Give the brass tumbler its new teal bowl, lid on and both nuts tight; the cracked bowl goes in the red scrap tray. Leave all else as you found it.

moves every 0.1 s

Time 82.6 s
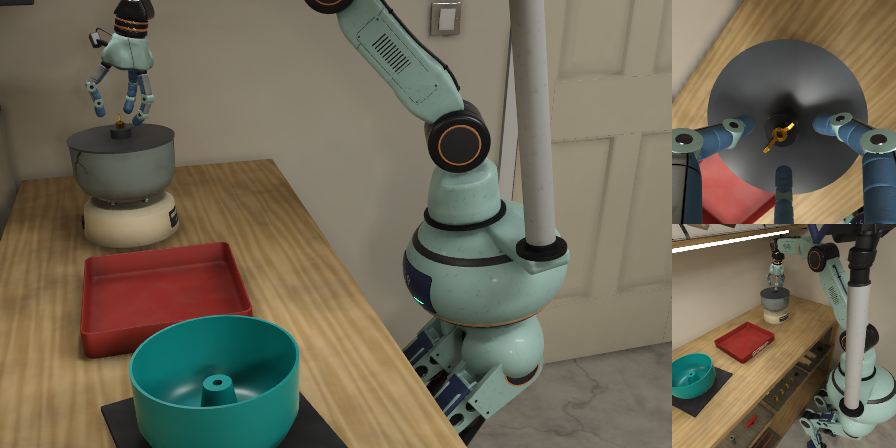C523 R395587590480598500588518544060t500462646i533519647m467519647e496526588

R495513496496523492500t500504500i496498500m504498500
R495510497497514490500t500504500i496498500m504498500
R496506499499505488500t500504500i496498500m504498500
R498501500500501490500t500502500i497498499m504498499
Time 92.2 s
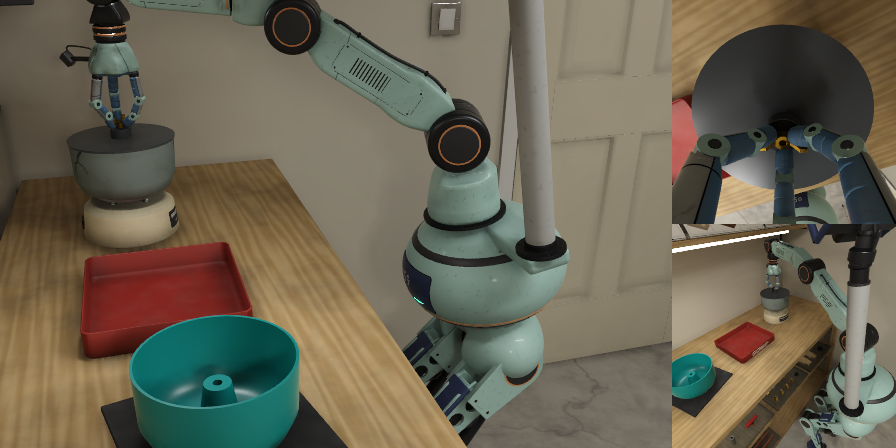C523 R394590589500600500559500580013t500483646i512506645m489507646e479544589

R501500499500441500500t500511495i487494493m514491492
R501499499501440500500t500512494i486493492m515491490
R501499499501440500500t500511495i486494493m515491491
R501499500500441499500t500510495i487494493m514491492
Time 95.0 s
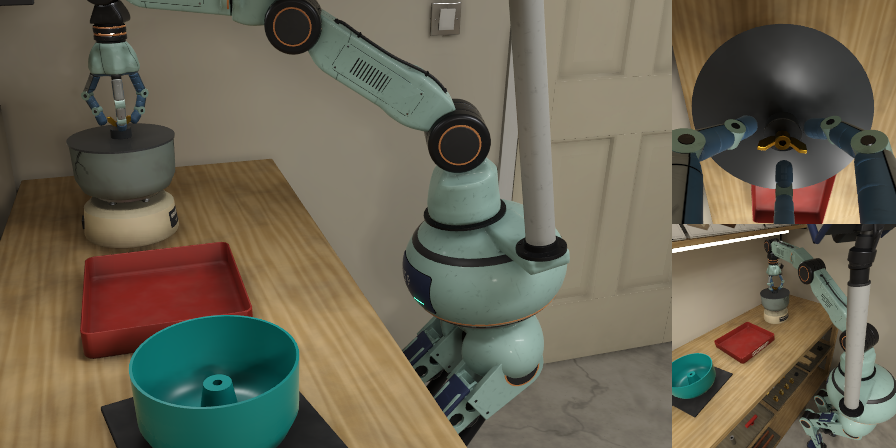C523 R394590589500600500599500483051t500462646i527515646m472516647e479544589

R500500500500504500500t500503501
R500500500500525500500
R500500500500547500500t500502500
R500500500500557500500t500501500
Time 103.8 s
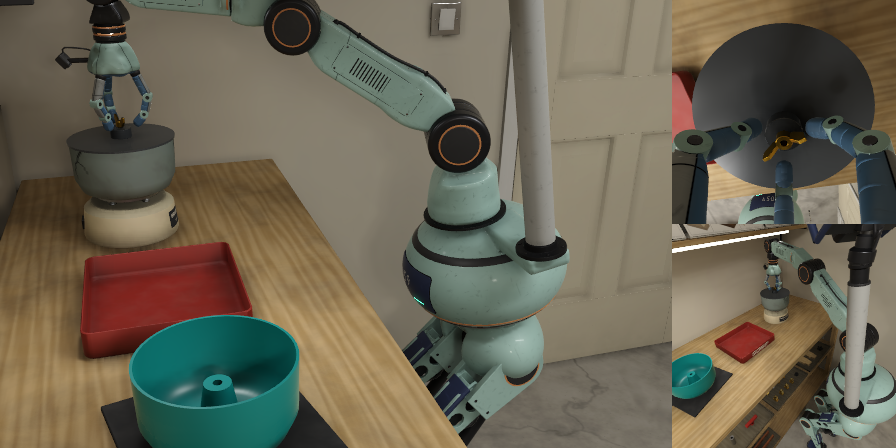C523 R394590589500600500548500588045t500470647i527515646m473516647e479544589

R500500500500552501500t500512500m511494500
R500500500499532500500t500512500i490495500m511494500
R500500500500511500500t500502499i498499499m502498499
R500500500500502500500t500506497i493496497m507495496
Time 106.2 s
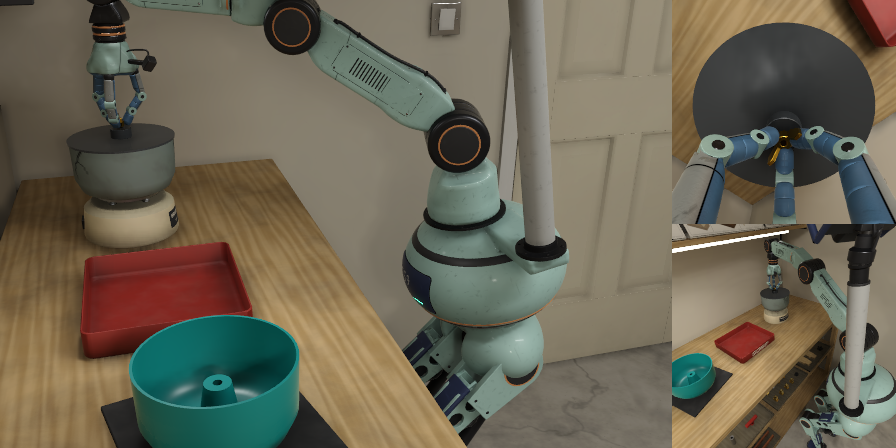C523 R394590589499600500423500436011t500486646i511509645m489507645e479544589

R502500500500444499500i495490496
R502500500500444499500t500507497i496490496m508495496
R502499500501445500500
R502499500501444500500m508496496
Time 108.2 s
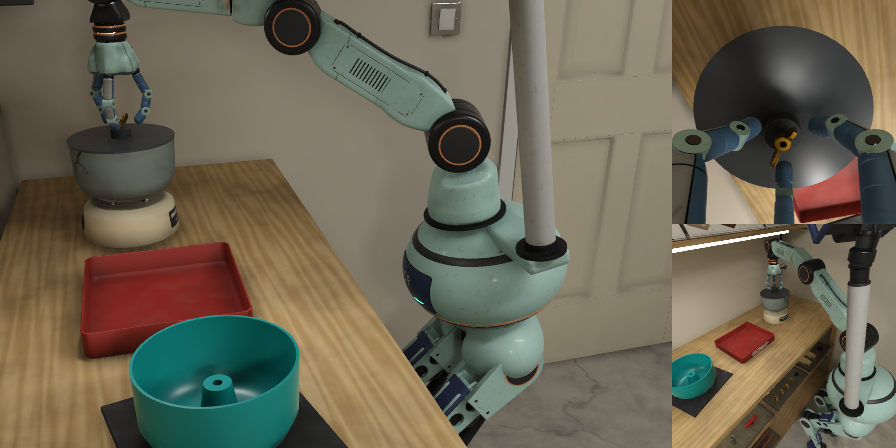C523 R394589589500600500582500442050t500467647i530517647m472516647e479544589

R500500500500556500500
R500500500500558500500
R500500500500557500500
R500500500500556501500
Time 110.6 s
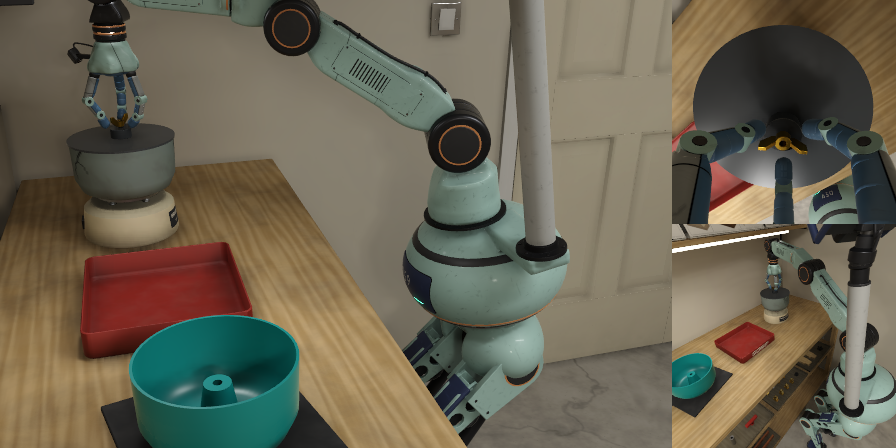C523 R394590589500600500582500557039t500472647i524514647m476513647e479545589

R500500500500512500500t500505500i495497500m505498500
Rt500505500i495497500m505498500
Rt500505500i495497500m505497500
R500500500500500500500t500505500i495497500m504497500
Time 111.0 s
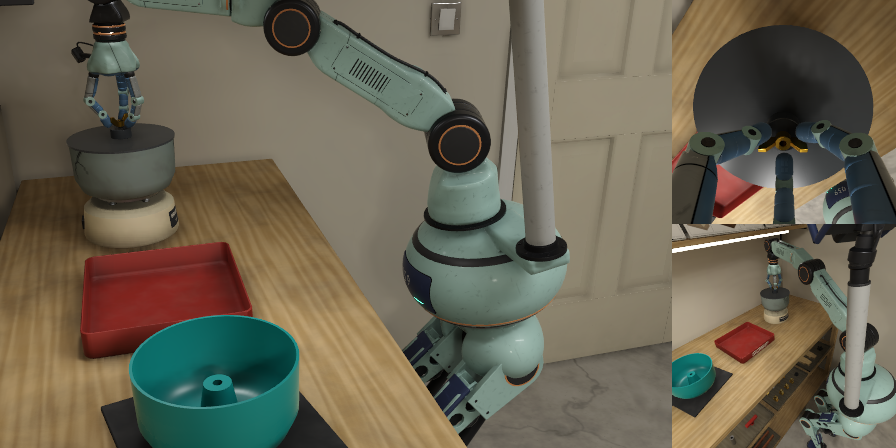C523 R394589589500600500585500553026t500479647i518510647m482511647e479545589

Rt500505500i495497500m505497500
Rt500505500i495497500m505497500
Rt500505500i494497500m505497500
Rt500506500i498500500m505497500
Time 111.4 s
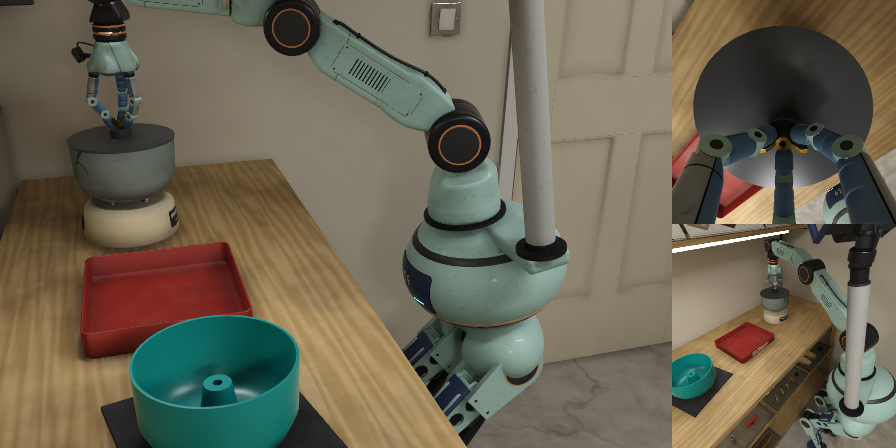C523 R394589589500600500585500553016t500483647i514507648m487508647e479545589

Rt500506500i499500499m505497500
R500500500500496500500t500507499m501500499
R500501500500477500500t500508499
R501501500501456500500t500509498
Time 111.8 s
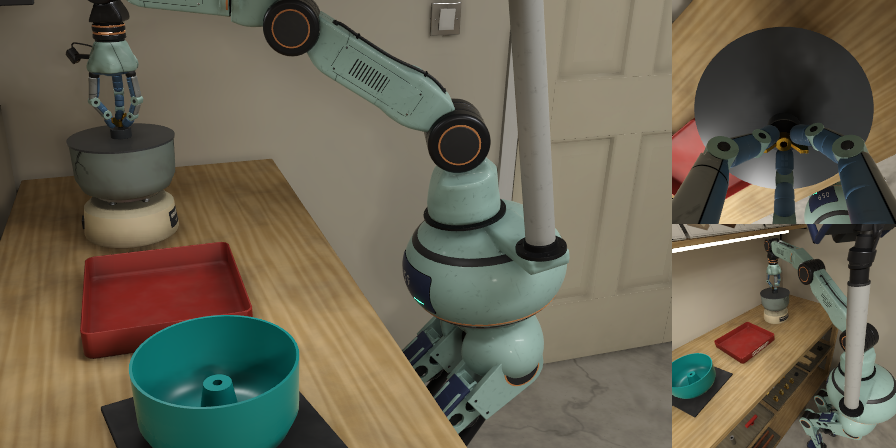C523 R393589589500600500570501571014t500486649i514508647m487509647e479545589

R501500500501446500500t500506497i495498498m507495497
R501500501500443499500t500510494i489494494m513491493
R501500501500442499500t500514491i483491490m519488489
R501500501501443500500t500516492m519488489
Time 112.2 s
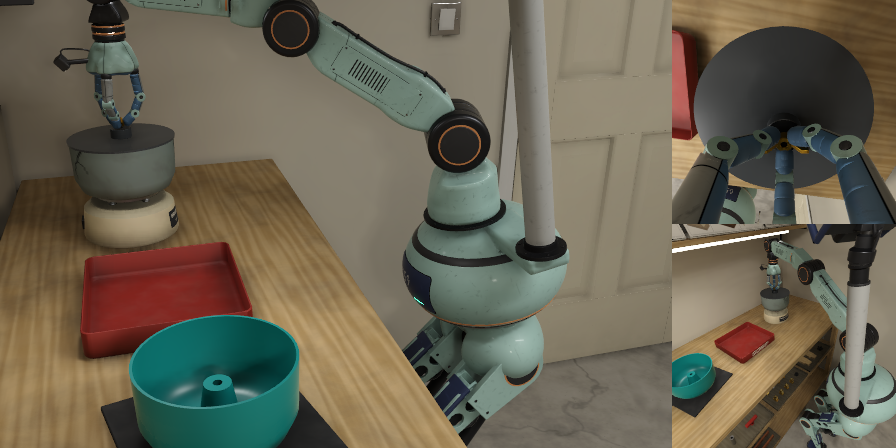C523 R393590589500600500505500600011t500487648i512506646m488508647e479545589

R501500501501443500500t500516492i485493492
R501499501500442500500m518488489
R500499502500443499500t500515492i485494492m517488489
R500500502501444500500
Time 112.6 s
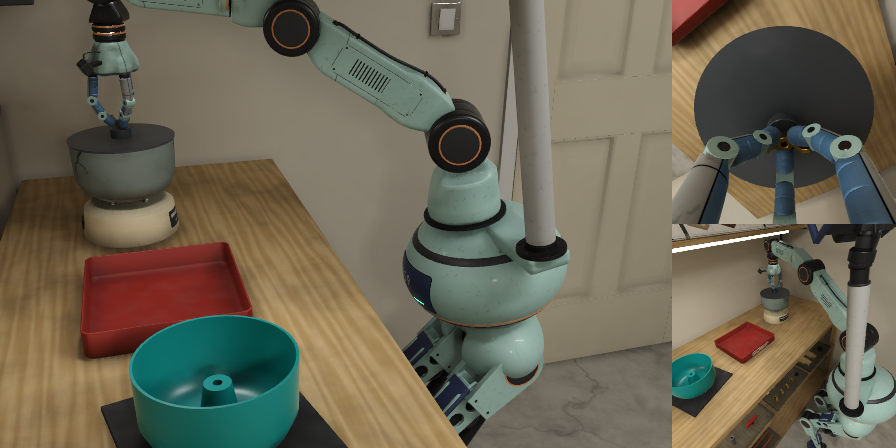C523 R394590589500600500422500562010t500488647i512505646m488508647e479545589

R500500502501443500500
R500499502500443500500
R500499502500442500500
R500499501501444500500
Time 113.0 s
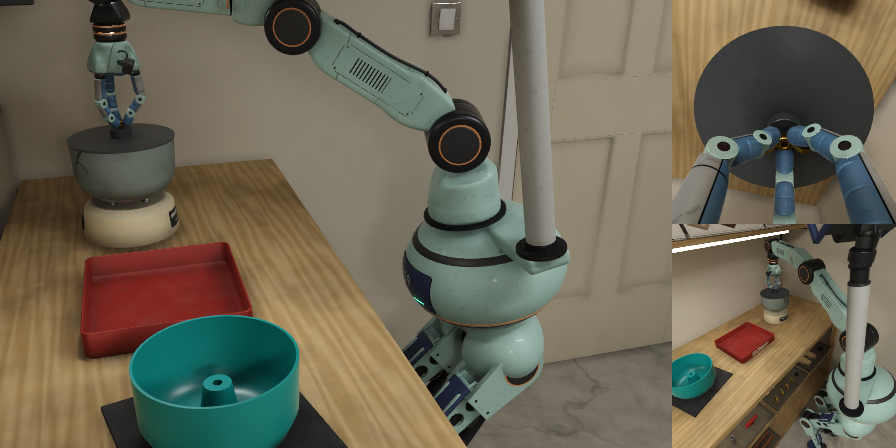C523 R394589589500600500401500483010t500488647i512506646m488508647e479544589

R499499501501443500500
R499499501500443500500i484495491
R499500501500444500500
R499500501501444500500
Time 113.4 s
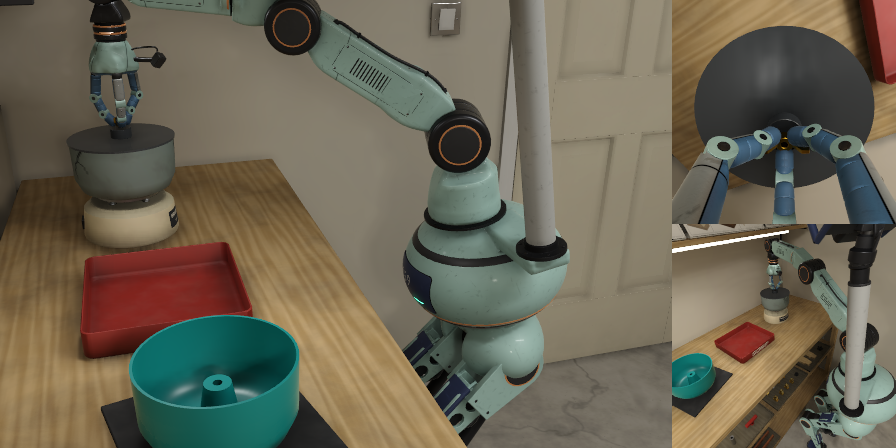C523 R394589589500600499439499421010t500488647i511506646m488508647e479544589

R499499500501443500500
R499499500501443500500
R499499500500443500500
R500500500500444500500
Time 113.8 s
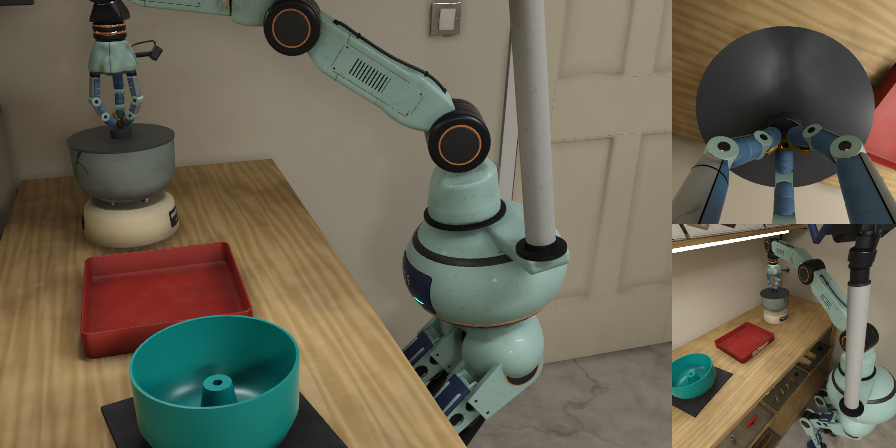C523 R394589590500600500529500404010t500488647i511506646m488507647e479545589

R500500500501444500500
R500499499501448500500
R500498499500467500500
R500497500500488500500
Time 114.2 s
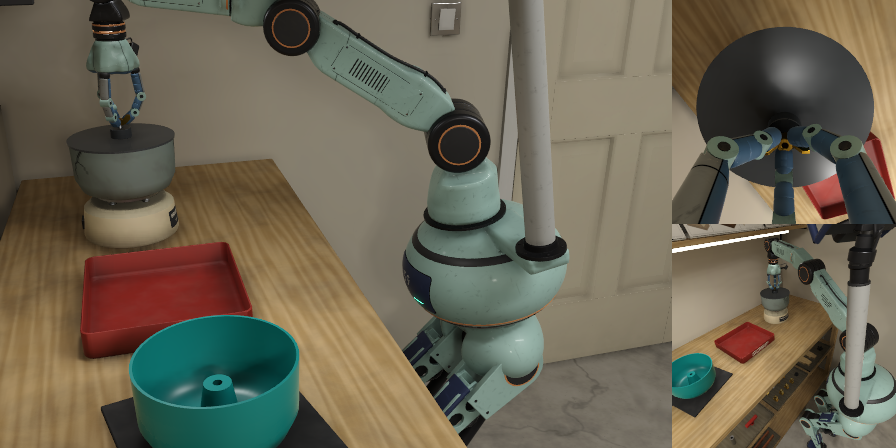C523 R394589589500600500578500438010t500489647i511506646m487507647e479545589

hold
R500499500500500500500t499509496i488498495m514491493
R500500500
Rm514491492
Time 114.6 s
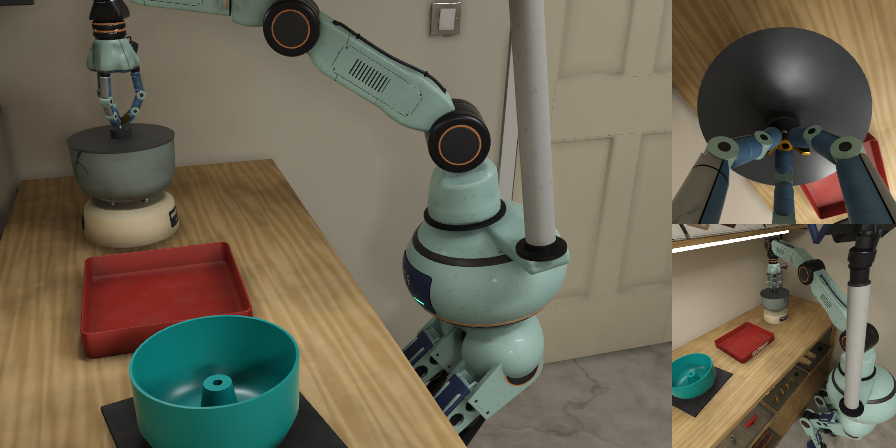C523 R394588589500600500579500438011t500489647i511507646m486508648e479545589

Rt499509495m516490490
R500497500
R500495500500501500500
R500496500500507500500
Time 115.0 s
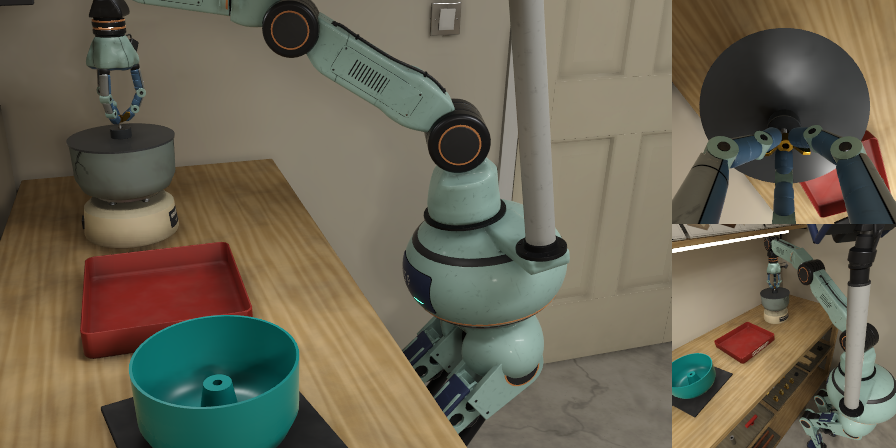C523 R394587589500600500577500437010t500489646i511507646m487508648e478545589

R500497500500512500500t499507497i492497496m513492493
R500498500500509500500t500502499i497499499m504497498
Rt500499500i501501500m499500500
Rt500497500i503502500m497501500
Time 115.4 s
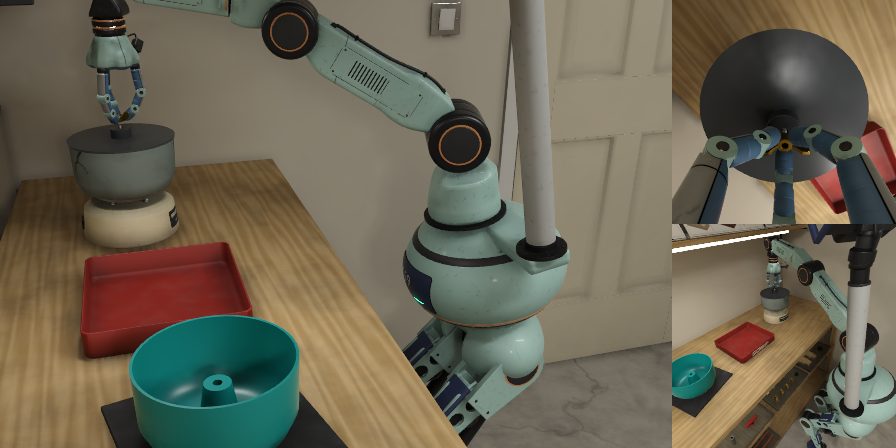C523 R394587589500600500570500429014t500487647i512507646m485509648e478546589

Rt500495500i504503500m496502500
Rt500482499i515509500m487507498
Rt500480499i516509500m486508498
Rt500486500i512506501m489506499
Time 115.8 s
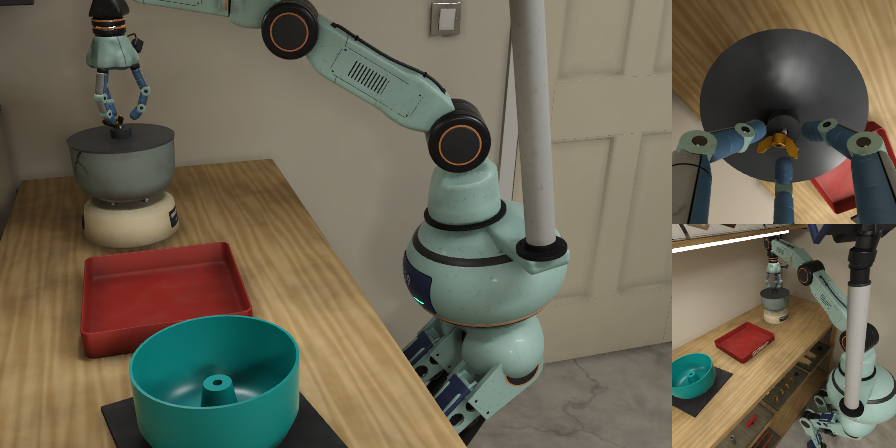C523 R394587589500600500570500429044t500469646i525515646m474515646e478546589

Ri506503500m495503500
hold
hold
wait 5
R498500498502502500500
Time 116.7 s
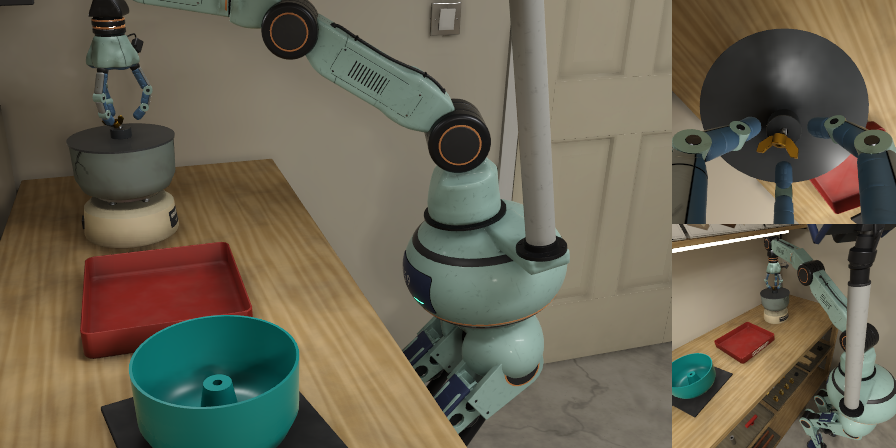C523 R394587589500600500570500429051t500467647i529517646m471516647e478546589

R496502495504507501500
R496503494504517501500
R498502496504528502500
R498501498504533503500
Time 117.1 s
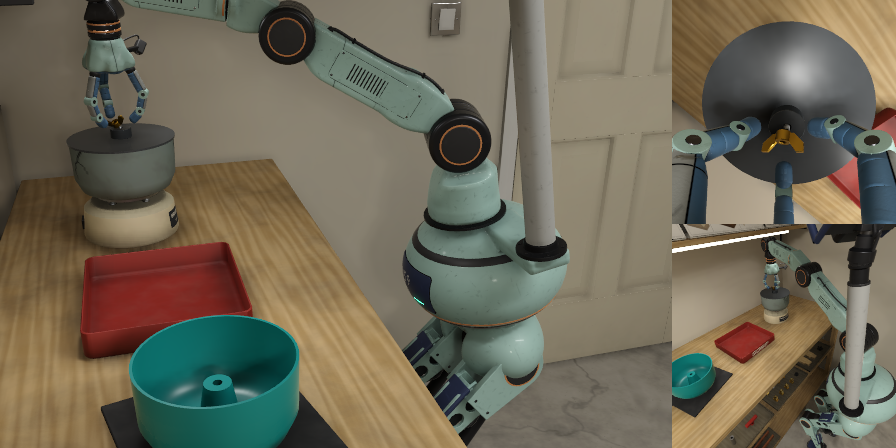C523 R392588588499600506551506414051t500467647i529517646m471516647e477548587

R499500498504533503500
R499501498503533503500
R499501498504533504500
R499502498505531505500
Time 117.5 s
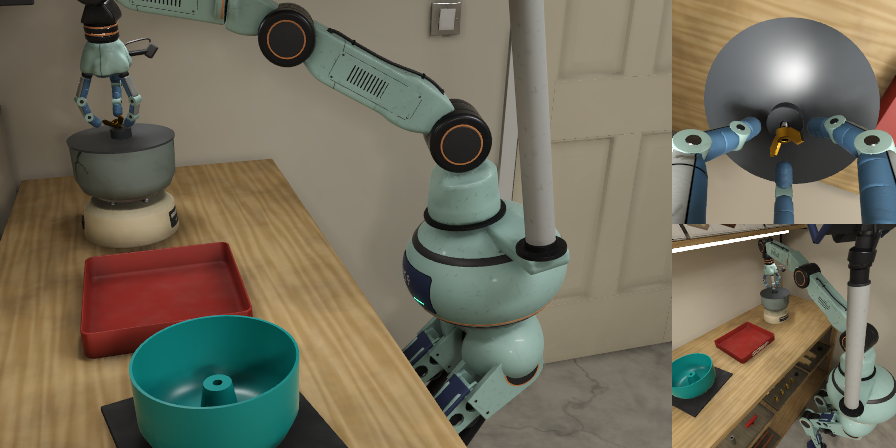C523 R392588587499599512502512401051t500467647i529517646m471516647e476549585

R499503498505525505500
R499504499505515503500
R500504499504505501500
R500503499
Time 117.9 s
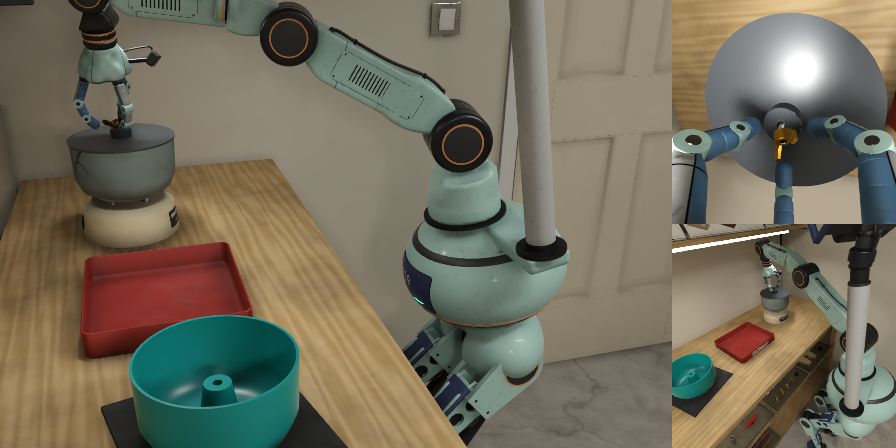C523 R392590587498598520478519404051t500467647i529517646m471516647e477548582

R500501500501500500500
hold
hold
Rt500506500i496498500m505498500
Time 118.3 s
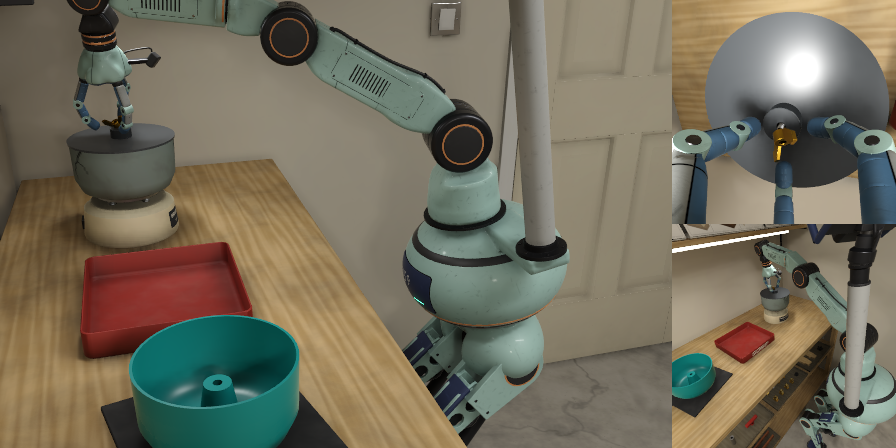C523 R391590587498598521478520405051t500467647i529517646m471516647e477548582

hold
Rt500506500i496498500m505497500
Rt500506500i496498500m504497500
Rt500506500i496497500m504497500
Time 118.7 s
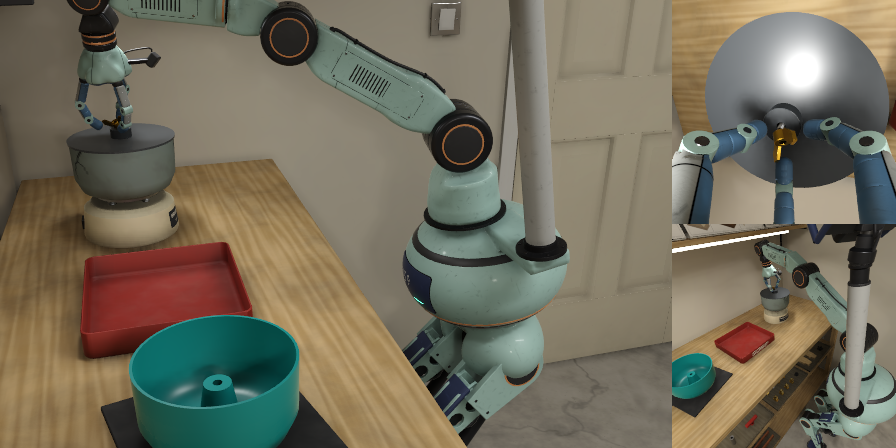C523 R391590587498598521478520404039t500474647i525515646m476514647e477548582

Rt500506500m505497500
Rt500506500i496497500m505497500
Rt500506500i496498500m505497500
Rt500506500i496498500m505497500
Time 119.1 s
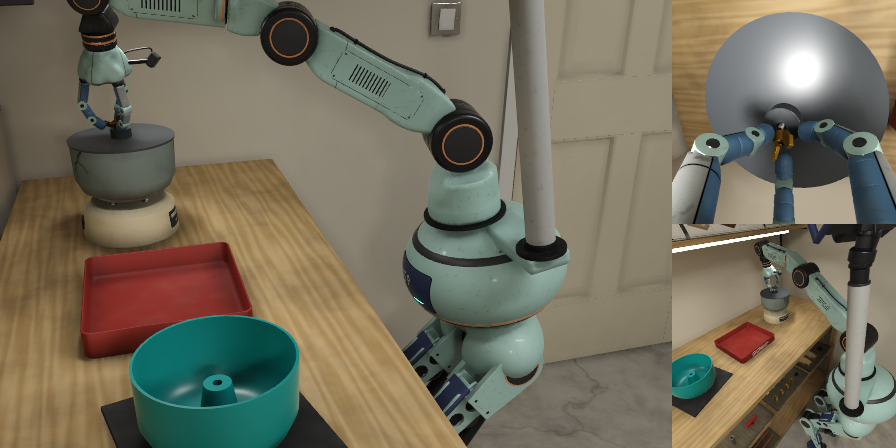C523 R392590587498598521478520404026t500482647i520512646m482510647e477548582

Rt500506500i496498501m505497500
Rt500506500i501500500m505497500
Rt500506500i501500500m505497500
Rt500502499i497498499m502499499
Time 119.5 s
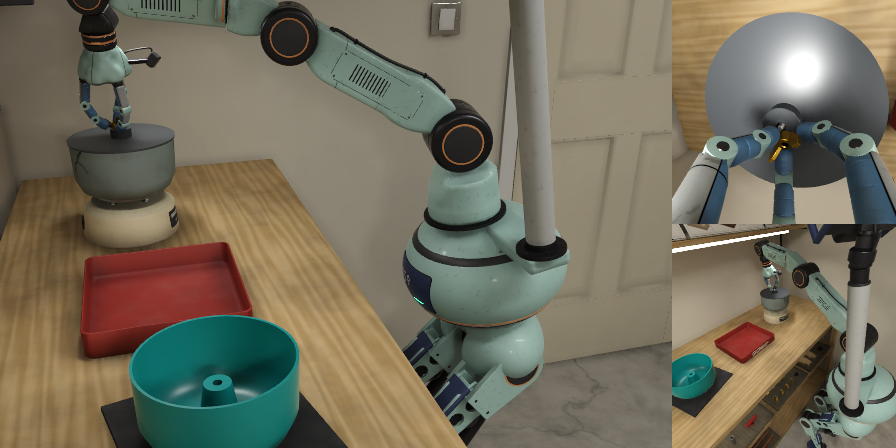C523 R392590587498598521478520404018t500487648i519512647m486508647e477548582

Rt500506496i490494496m507496496
Rt500510494i485491493m512493492
Rt500511494i485491492m513492492
hold
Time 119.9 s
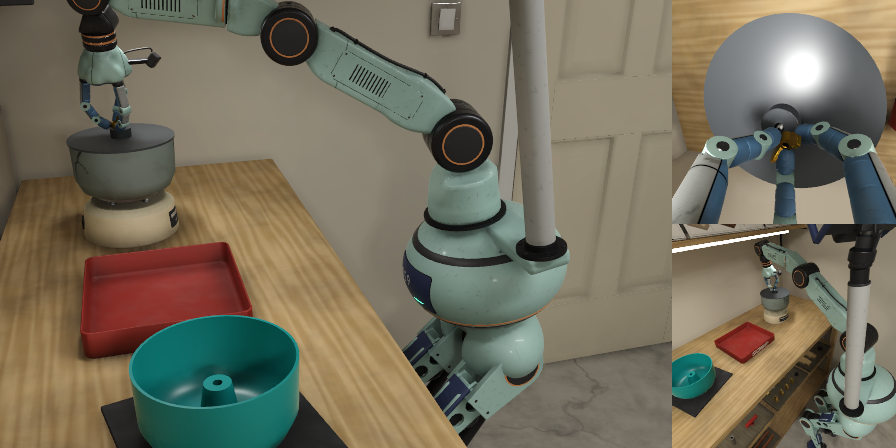C523 R392590587498598521478520404013t500489646i516511646m490508645e477548582

Rt500511494i486490492m509490494
Rt500512494i489491494
Ri489490494
Rt500512494
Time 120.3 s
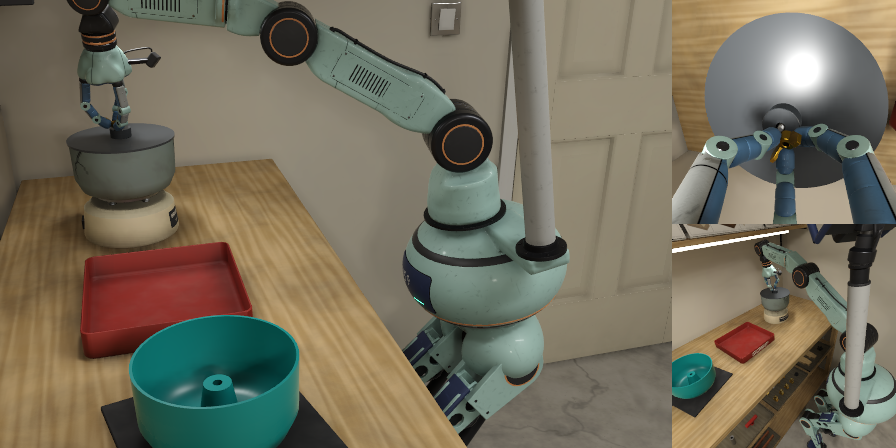C523 R391590587498598521478520404011t500488646i514510645m490507645e477548582

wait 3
Ri490490494m509490494
hold
hold
Ri491489494m508490494
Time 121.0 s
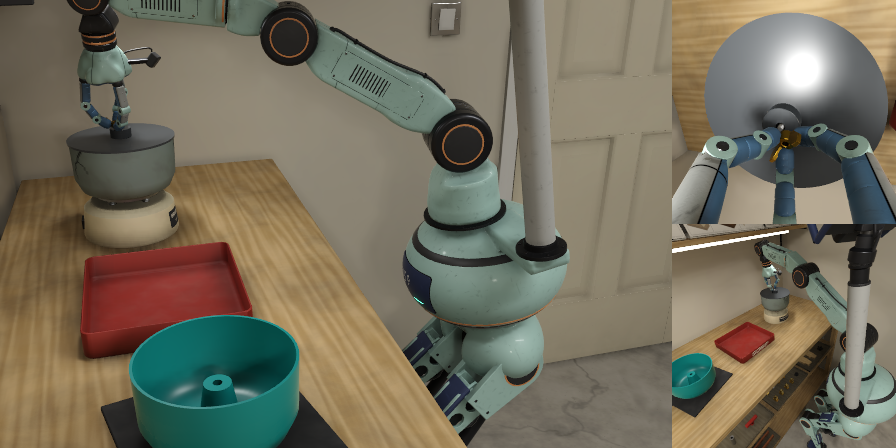C523 R391590587498598521478520404011t500488647i514510646m490507645e477548582

hold
hold
hold
hold
R500498500
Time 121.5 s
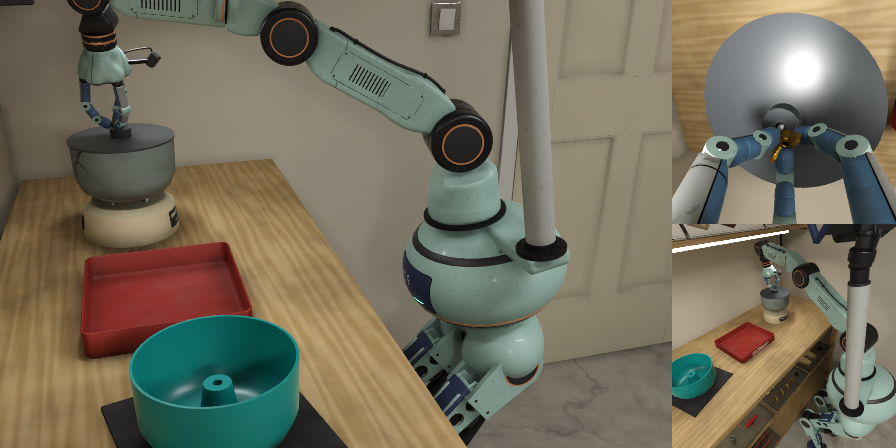C523 R391590587498598521478520404011t500488647i514509646m490507645e477548582

R500495500t500513493i491489494m507489494
R500494501501500500500
R501494502502500501500
R504496508
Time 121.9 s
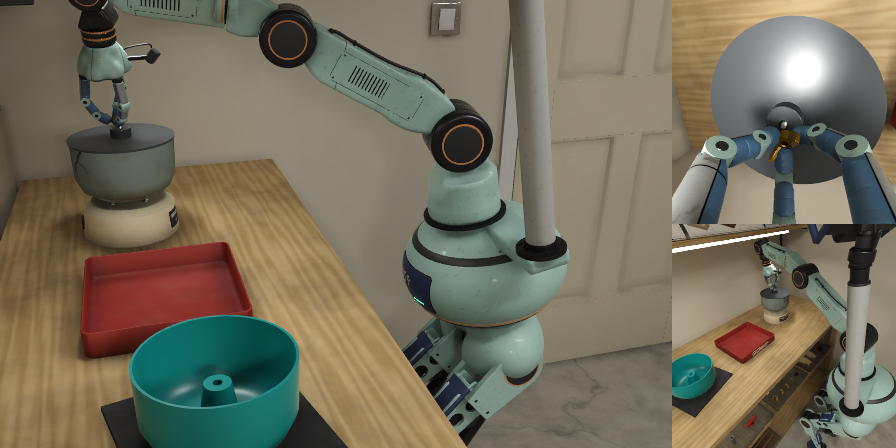C523 R391588587497598522478521405011t500487647i514509646m490506645e477548582

R508498515501500500500i492490495m506490495
R512499524
R515501531499500500500
R518501541498500500500
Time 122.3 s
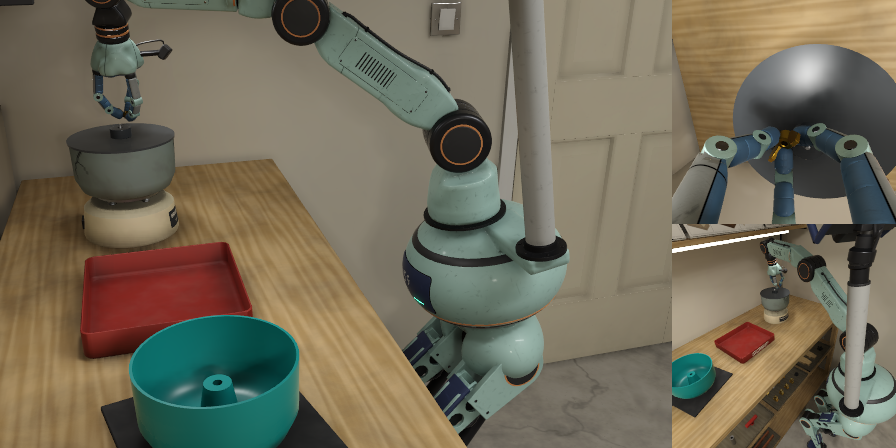C523 R396588597497597522478521405011t500487647i514509646m490506645e484538586

R520500550497500501500t500514492i493489494
R517500556496500502500
R513500558495500503500
R507502555495499504500
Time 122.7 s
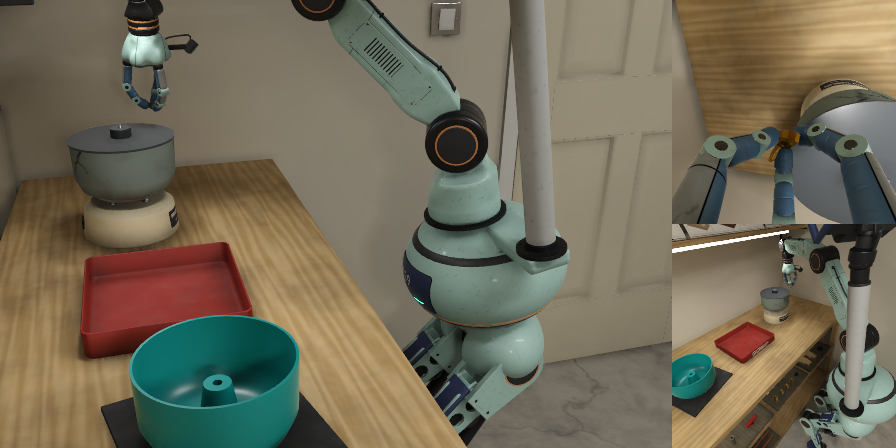C523 R403588620495599516477514404011t500487647i514508645m490506645e492529596

R504504550495499505500t500515492i494490495m505490495
R503509541496500504500
R502515533496500503500
R501520524497500502500
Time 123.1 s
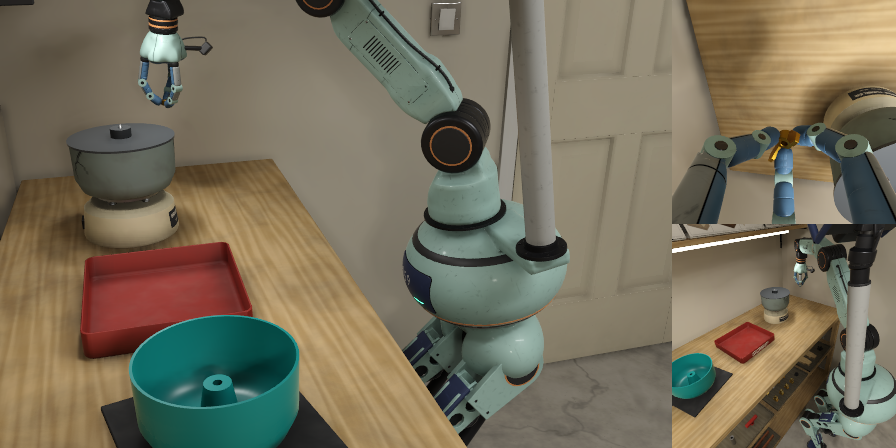C523 R404592638489599509478506403011t500487647i514508645m490505645e494529605

R501524518498500502500
R501533512
R500543507
R499552504500500501500i494489495m504490496
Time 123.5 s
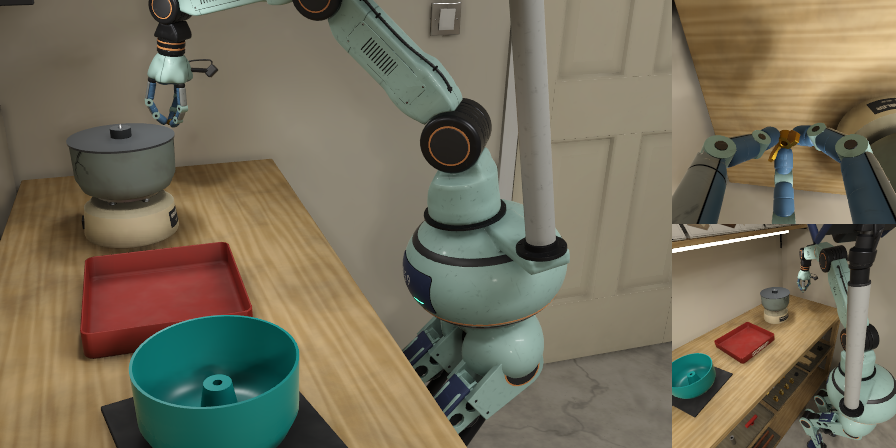C523 R404606644487599507477504403011t500487647i514508645m490505645e492531608

R500558502
R501556501
R500551501
R500543501
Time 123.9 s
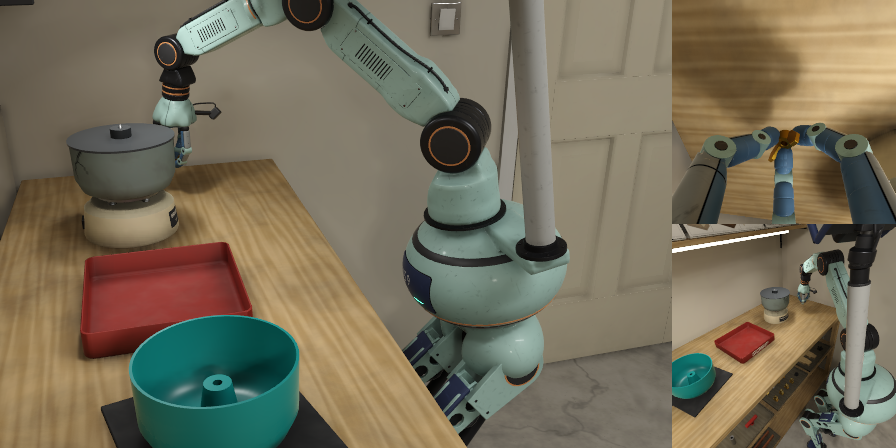C523 R404630645486599506477503403011t500487647i514508645m490505645e488537609

R500535501
R500525500
R500516500
R500508500
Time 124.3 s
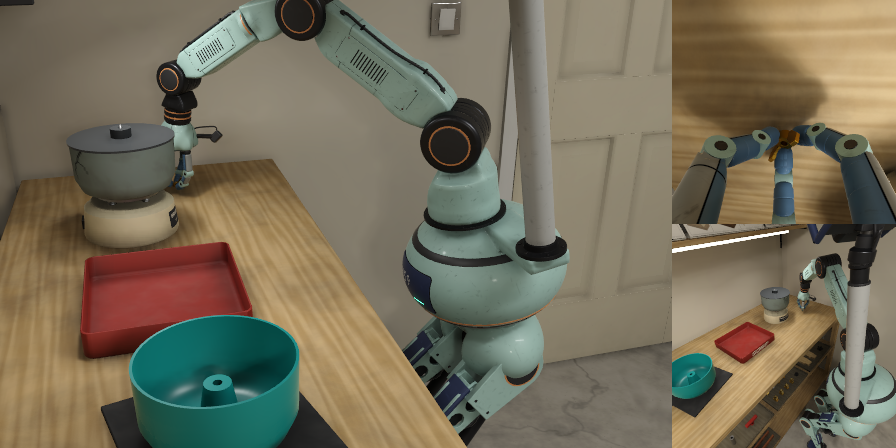C523 R404642645486599507477503403011t500487647i514508645m490505645e484541611

hold
hold
hold
R501501500
R500502500
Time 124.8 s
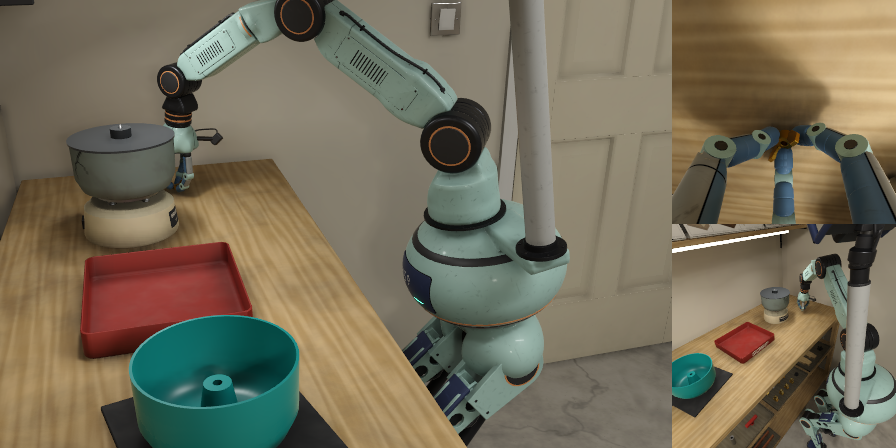C523 R404643645486599507477503403011t500487647i514508645m490505645e484541611

R500503500
R500504500
R500504500
R500504500
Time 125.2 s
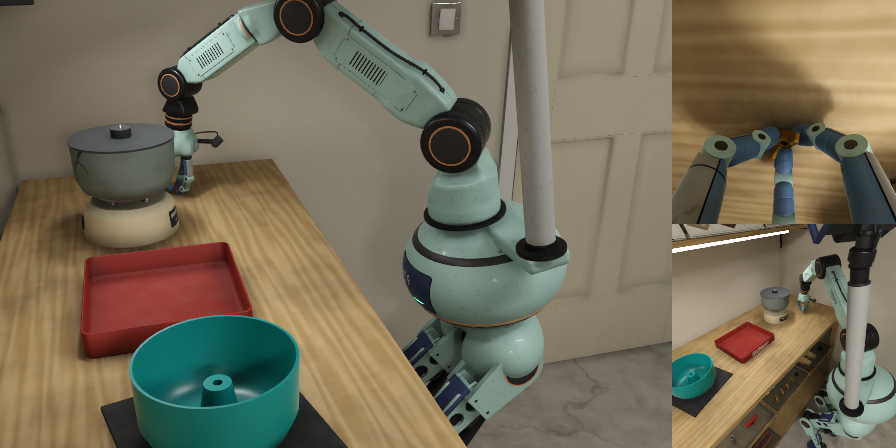C523 R404644645486599507477503403011t500487647i514508645m490505645e484542611

R500504500t500516491i495489496
R500500500
hold
hold
